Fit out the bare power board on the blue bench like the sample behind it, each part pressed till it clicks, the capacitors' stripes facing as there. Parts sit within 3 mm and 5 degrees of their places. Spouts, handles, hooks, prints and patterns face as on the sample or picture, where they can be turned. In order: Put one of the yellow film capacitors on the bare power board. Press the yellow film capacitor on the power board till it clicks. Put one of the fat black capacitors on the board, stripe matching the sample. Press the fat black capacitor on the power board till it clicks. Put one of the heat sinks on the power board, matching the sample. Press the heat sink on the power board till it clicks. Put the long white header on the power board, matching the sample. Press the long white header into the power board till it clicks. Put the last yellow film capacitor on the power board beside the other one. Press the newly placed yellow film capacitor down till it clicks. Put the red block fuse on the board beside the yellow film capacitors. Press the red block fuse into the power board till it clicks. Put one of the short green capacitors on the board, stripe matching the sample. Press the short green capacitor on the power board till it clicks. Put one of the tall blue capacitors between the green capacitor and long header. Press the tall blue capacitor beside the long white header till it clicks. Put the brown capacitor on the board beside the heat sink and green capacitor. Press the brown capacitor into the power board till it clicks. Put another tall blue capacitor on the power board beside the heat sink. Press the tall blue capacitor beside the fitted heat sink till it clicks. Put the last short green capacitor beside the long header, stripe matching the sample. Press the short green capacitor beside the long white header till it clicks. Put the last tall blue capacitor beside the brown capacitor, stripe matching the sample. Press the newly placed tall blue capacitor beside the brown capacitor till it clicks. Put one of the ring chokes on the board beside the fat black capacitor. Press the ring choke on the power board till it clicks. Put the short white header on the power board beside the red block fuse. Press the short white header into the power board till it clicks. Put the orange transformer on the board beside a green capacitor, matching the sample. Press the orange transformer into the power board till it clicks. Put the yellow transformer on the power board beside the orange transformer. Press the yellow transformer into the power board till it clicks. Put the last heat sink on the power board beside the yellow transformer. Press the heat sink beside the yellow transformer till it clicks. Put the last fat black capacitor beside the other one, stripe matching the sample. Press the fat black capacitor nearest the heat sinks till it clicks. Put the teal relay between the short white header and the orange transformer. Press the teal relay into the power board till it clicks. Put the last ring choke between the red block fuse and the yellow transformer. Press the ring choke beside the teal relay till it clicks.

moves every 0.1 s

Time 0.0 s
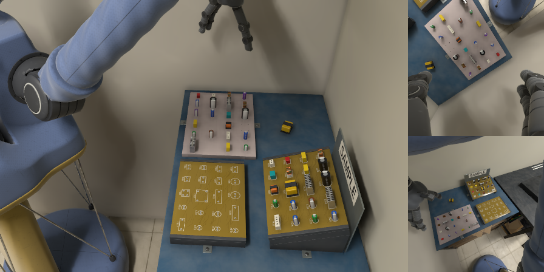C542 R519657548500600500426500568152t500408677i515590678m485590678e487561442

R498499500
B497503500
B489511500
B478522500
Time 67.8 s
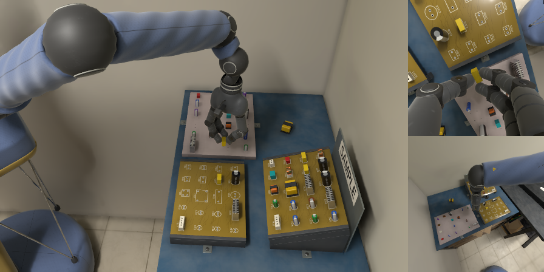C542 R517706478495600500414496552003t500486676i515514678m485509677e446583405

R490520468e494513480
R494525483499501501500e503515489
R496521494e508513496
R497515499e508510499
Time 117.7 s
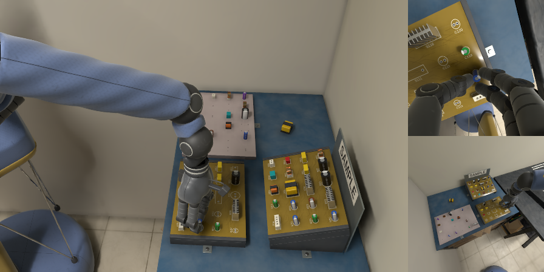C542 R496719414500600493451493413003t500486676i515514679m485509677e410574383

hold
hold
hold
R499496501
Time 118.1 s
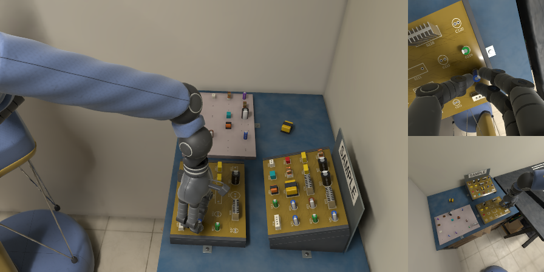C542 R496719414500600493452493412003t500486676i515514679m485509677e410574383

R499494501
hold
R499497500
hold
hold
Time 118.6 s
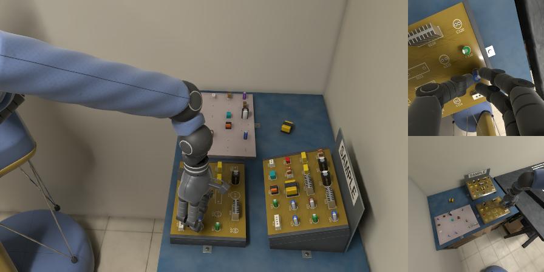C542 R496718414500600493452493412003t500486676i515514679m485509677e409573383

R499499500501506501500
R500499500502513502500
R501499500503516503500
R500499500502515503500
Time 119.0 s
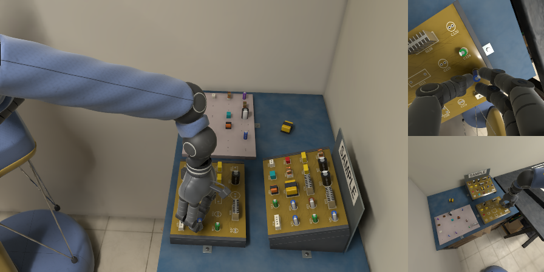C542 R497718414497600495442494419003t500486676i515514679m485509677e410575382

R499499500501509501500
hold
R499498500500500500500
hold
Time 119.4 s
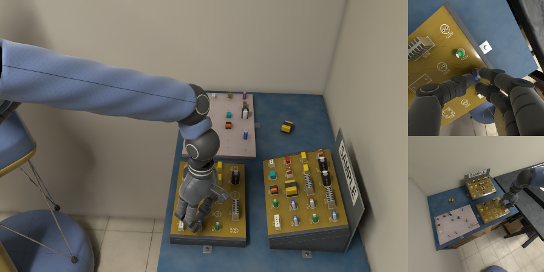C542 R497718414495600497433494426003t500486676i515514679m485509677e411576381

R499499501
hold
R498500500
R499502500
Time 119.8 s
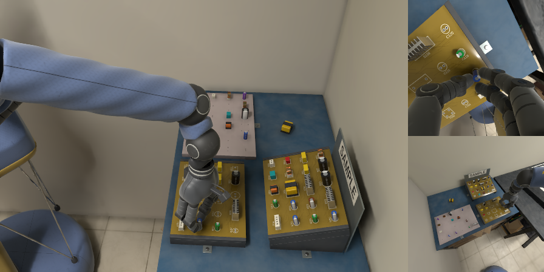C542 R497718415494600497433494426003t500486676i515514679m485509677e411577381

R499503501500499500500
R499501500500495500500
R498500500500491500500
R498499500500493500500
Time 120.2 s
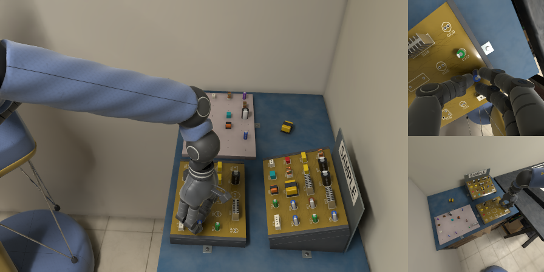C542 R497720414494600497437494423003t500486676i515514679m485509677e412577382

hold
hold
Rt500501500i500497499
Ri500499500
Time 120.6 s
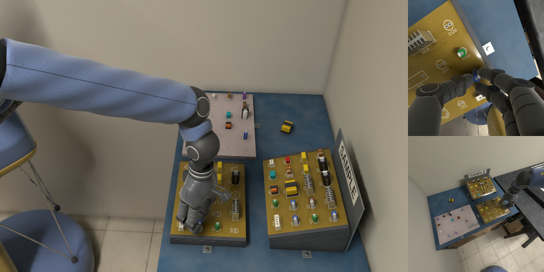C542 R497720414494600497441494420003t500485677i515514679m485509677e412576382

Rt500499500i500501500m500501500
Rt500498500i500502500m500503500
Rt500496500i500504500m500504500
Rm500504500
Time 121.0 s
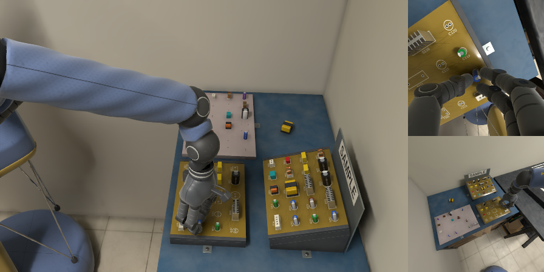C542 R497720414494600497441494420009t500483677i515516679m485512677e412576382

Rm500505501
hold
R499497501m500503501
R499492501i500500499m500502500
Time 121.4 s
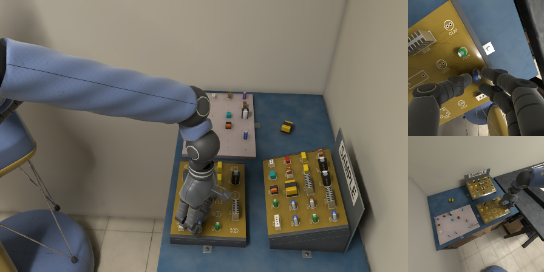C542 R497719415494600497441494420013t500481677i515518679m485516678e412576382

R498487500
R498483499499500500500m500501500
R499483499498500500500
R499489499
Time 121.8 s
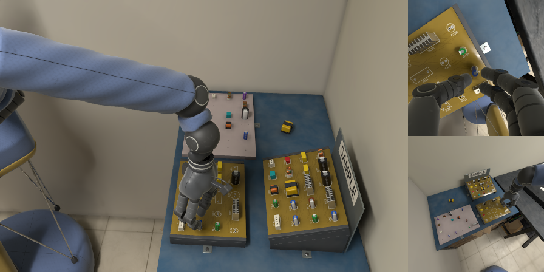C542 R497713414494600495441492420014t500481677i515518678m485517678e410573384

hold
R499499500
hold
R498498499
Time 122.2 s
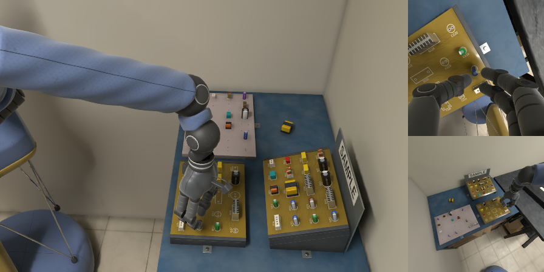C542 R497713414494600495440492420014t500481677i515518678m485517678e409572384

R496498493499500500500
R495498488498500499500
R496500489
R497501494
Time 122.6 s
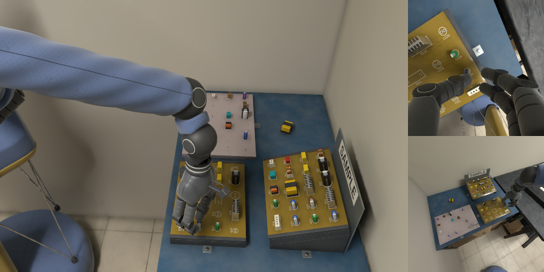C542 R495713410495600493440491420014t500481677i515518678m485517678e408572384

R498502497
R499502500500501500500
R499501501500504500500
R499501502500506500500
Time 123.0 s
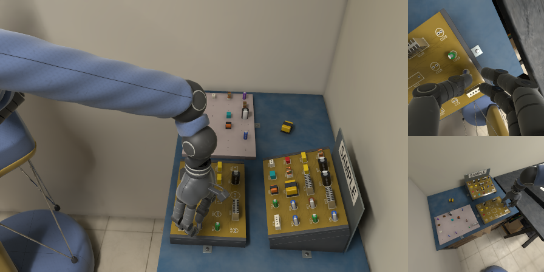C542 R495714410495600494437492423013t500482676i515518678m485517678e408572383

R500503503
R503507505t500498501
R504510506
R504514506t500493503
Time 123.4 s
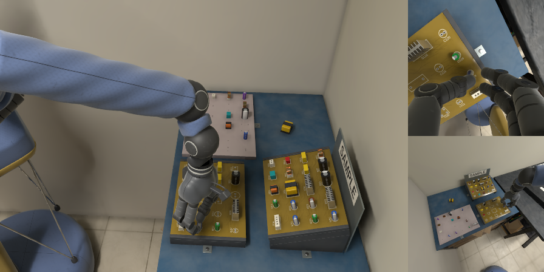C542 R497715412495600494436492424006t500489673i515518678m485517678e410574383

R503517505t500490504
R502518503t500485507
R499516500t500480510
R496513497t500475512
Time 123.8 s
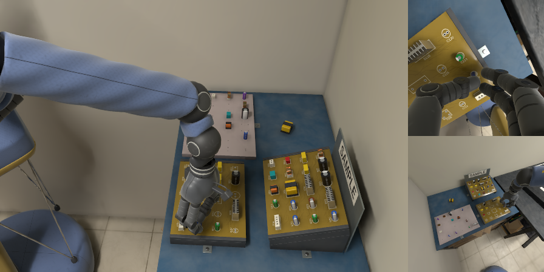C542 R498717413495600494436492424000t500496668i515518678m485517678e412575383

R492505492t500471513
R489497489t500469513
R491490492t500471511
R495486497t500477508
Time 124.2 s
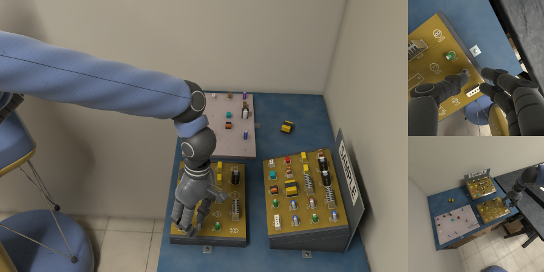C542 R495714409495600494436492424020t500475679i515518678m485517678e407573383

R498489501
R498493502t500511497
Rt500518494
Rt500517494
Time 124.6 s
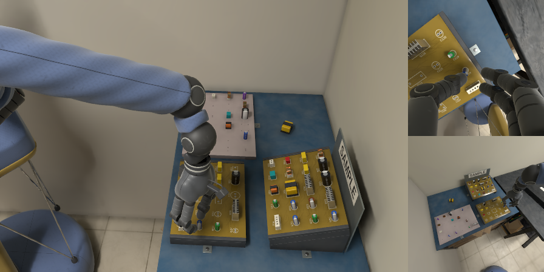C542 R495711409494600494436492424019t500476679i515518678m485517678e406571384

R499498500t500507497i500501500m500502500
R499494503
R500489509e504502499
R501488520e507514490
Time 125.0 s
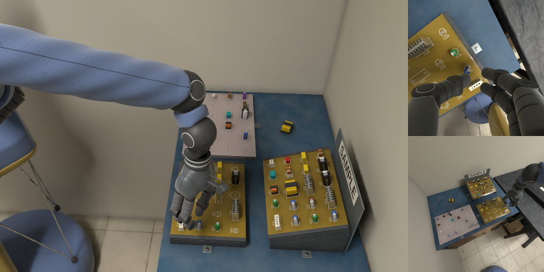C542 R495708412494600493436491424017t500479677i515519678m485519678e406570384

R503489531e513518490
R505493542
R505495550501501500500
R505498556501501499500
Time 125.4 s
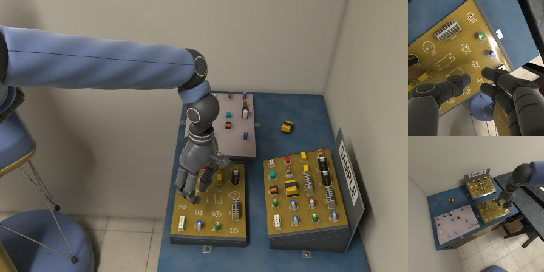C542 R497706431495600494435492424017t500479677i515519678m485519678e412575383

R505499556
R505499555
R505500554
R505500556502500499500
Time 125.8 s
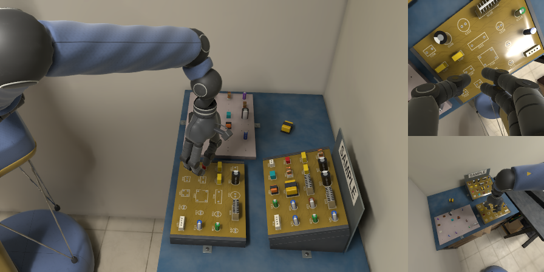C542 R500706456496600494435492424017t500479677i515519678m485519678e426577391

R505499555
R505498554
R505498554501500499500
R505499555502500499500
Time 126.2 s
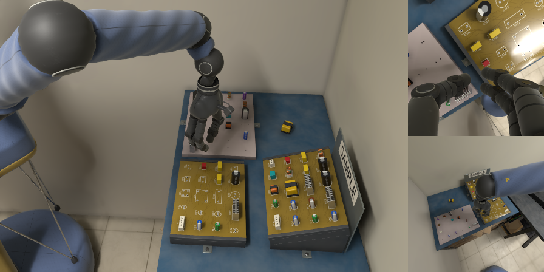C542 R503706480497600494435494424017t500479677i515519678m485519678e440579402

R505500554502500499500
R505502552e526500535
R505505549e524500535
R504510541502500499500e522504528
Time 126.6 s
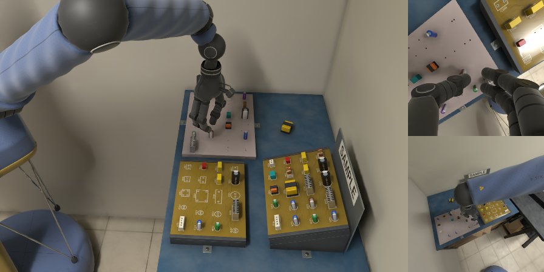C542 R505708502497600495435494424017t500479677i515519678m485519678e451578419

R502514530e519508520
R501515518
R500513508
R500508503
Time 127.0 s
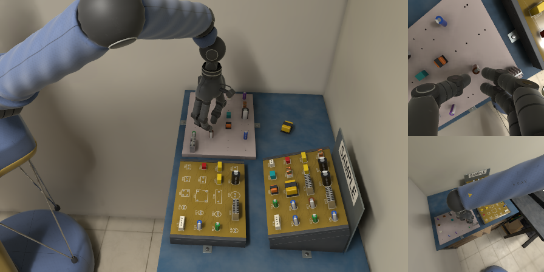C542 R506715509498600496435495424017t500479677i515519678m485519678e457580426

R499502500
hold
hold
hold
hold
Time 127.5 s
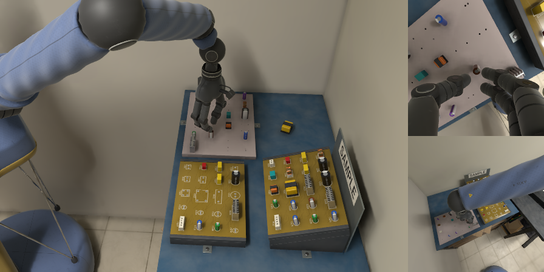C542 R506716509498600496435496424017t500479677i515519678m485519678e458581426

R499502500500501499500
R498507499
R498511499
R499514500
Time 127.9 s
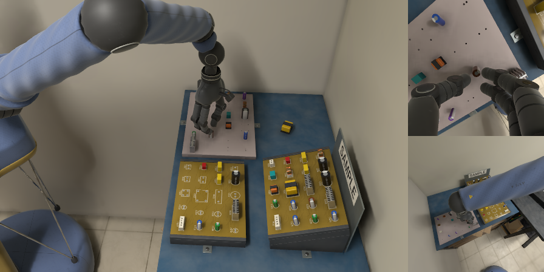C542 R506718509499600496434496425017t500479677i515519678m485519678e459582426

R499512500
R498508500
R498503500
hold
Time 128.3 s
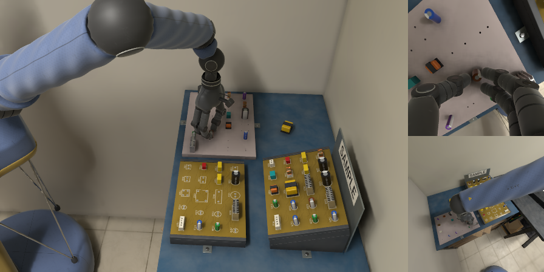C542 R506723509499600496434496425017t500479677i515519678m485519678e461585426

hold
Rt500505500i500496500m500496500
Ri500495500m500495500
Rt500506500
Rt500502500i500499500m500499500
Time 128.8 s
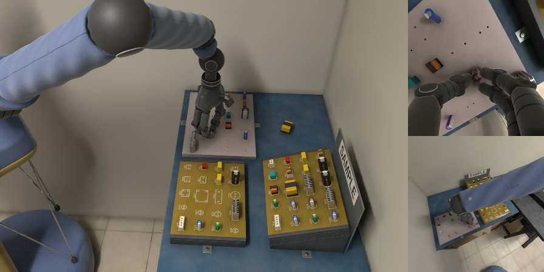C542 R506723509499600496434496425009t500484677i515516678m485515678e461585426

Rt500502498i500499499
Rt500504499i500496499m500498500
hold
Rt500503499
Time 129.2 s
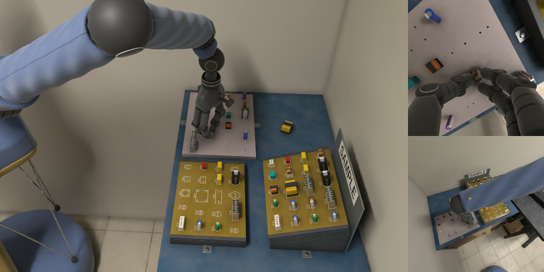C542 R506723509499600496434496425007t500485677i515516678m485514678e461585426

hold
R498495500
R499490500
R499486500
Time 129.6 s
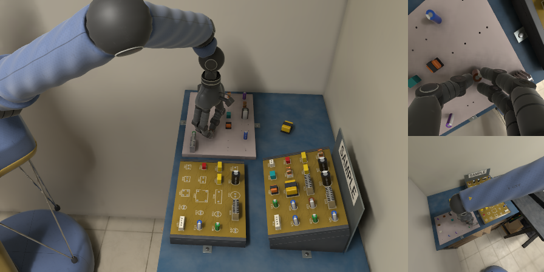C542 R506722509499600496434496425007t500485676i515516679m485513678e460584426

R498485500
R498490500
hold
hold
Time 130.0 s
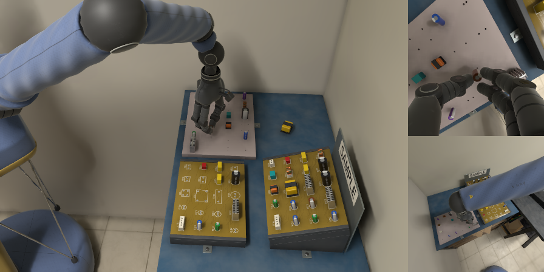C542 R506718509499600496434497425007t500485676i515516679m485513678e459582425

R499493500
R499486498
R499478493
R499474486
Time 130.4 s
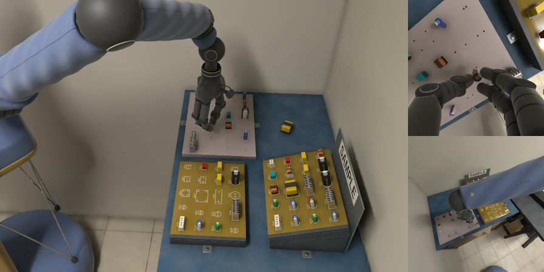C542 R506713508499600496434497425007t500485676i515516679m485513678e456580424

R500475473499501500500
R500479460
R500486452498501501500
R501493449
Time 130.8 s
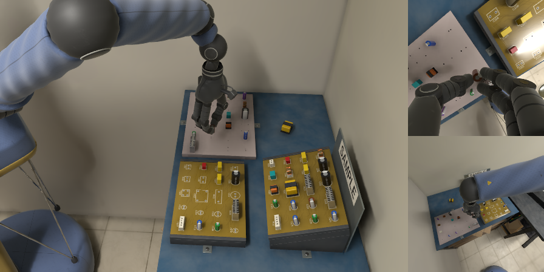C542 R507705492498600496433496426007t500485676i515516679m485513678e447578412

R501497449498500500500
R500499448498501500500
R500499448497501500500
R501499448
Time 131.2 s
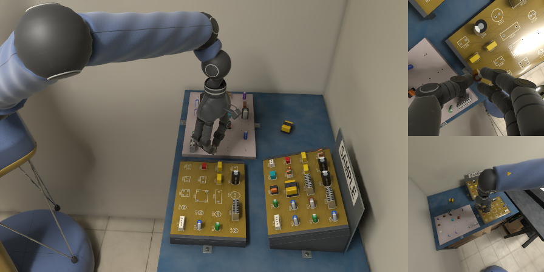C542 R508704469498600494432494427007t500485676i515516679m485513678e438579399

R501498448498501500500
R500498447498501500500
R500499447497500500500
R500501449497501500500
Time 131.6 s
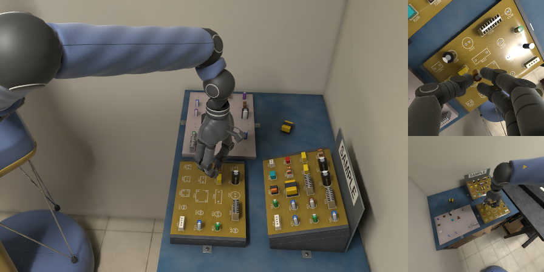C542 R509704446497600492432493427007t500485676i515516679m485513678e428579391

R501505452
R501510457498500500500
R500517471498500500500
R499522486
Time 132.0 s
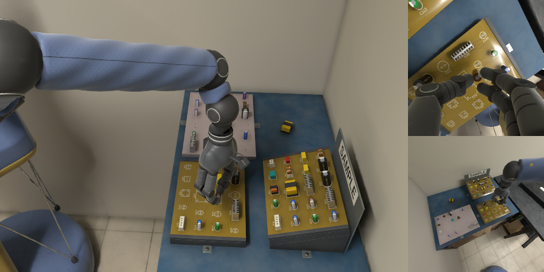C542 R509710428497600491431491428007t500485676i515516679m485513678e423580386

R499520495
R499515499
R498508501
R498502501
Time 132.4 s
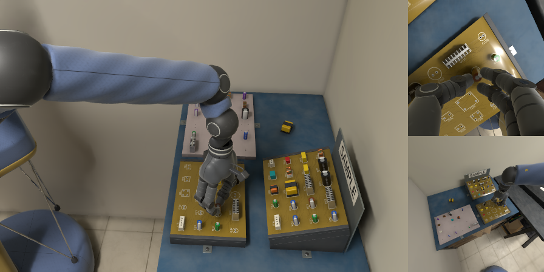C542 R509717427497599490431490428007t500485676i515516679m485513678e426583385

hold
hold
R499499499
R500500498
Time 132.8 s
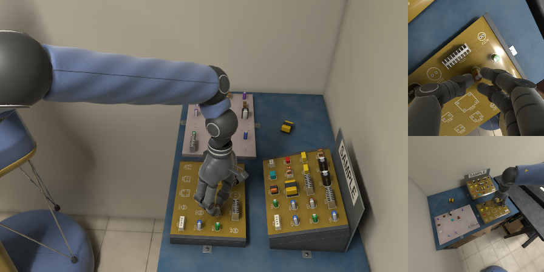C542 R509718426497599490431490428007t500485676i515516679m485513678e426583385

hold
R499500500
R498501500
R498502500
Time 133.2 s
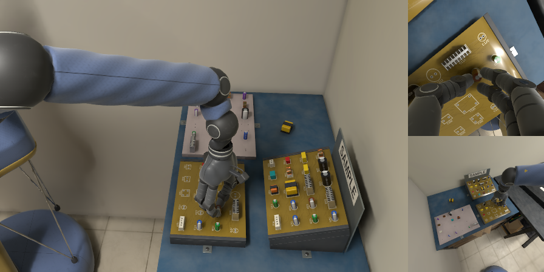C542 R510719426497599490431490428007t500485676i515516679m485513678e426584385

R498501500499498500500
R498500500499496500500
hold
hold
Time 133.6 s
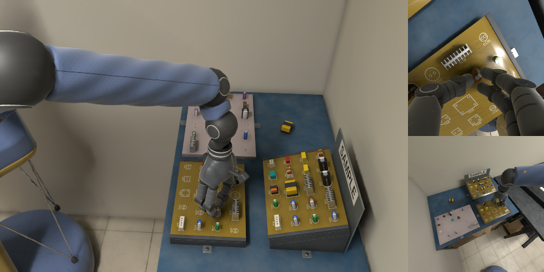C542 R510719426497599489434490426007t500485676i515516679m485513678e427583385

Rt500501500i500497499
Ri500499500
Rt500499500i500501500m500501500
Rt500498500i500502500m500503500
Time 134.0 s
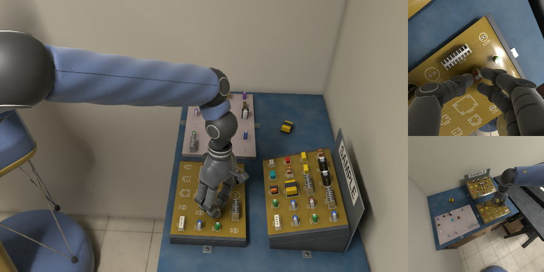C542 R510719426497599489434490426008t500484677i515517679m485513678e427583385

Rt500496500i500504500m500504500
Rt500496500m500504500
Ri500502500m500504500
hold
Ri500499499
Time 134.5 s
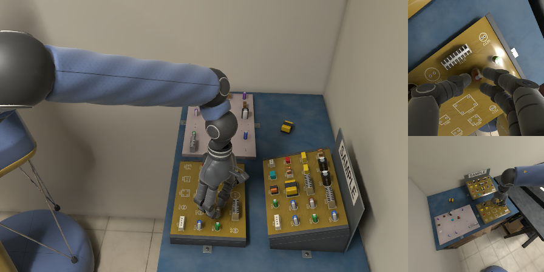C542 R510719426497599489434490426017t500480677i515520679m485518678e427583385

R499493500
R499487500501500500500
R498484499502500501500
R498484498502500502500
